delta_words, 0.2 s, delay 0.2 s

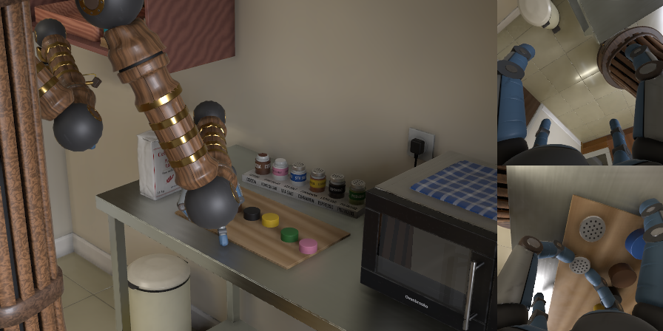R -95 981 1891, 0 100 0, 96 0 27, 33, tips 0 -26 163, 128 0 170, 0 26 162, -132 0 169. L -514 825 2089, 0 100 0, 86 0 -52, 195, tips 0 110 179, 110 0 179, 0 -110 179, -110 0 179. Camera 988, 0 40 92, 100 0 0

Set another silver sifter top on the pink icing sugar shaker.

R up 9 near 1 close 15t500503498i493500504m500495497r501500500 L right 0 tipaway 0
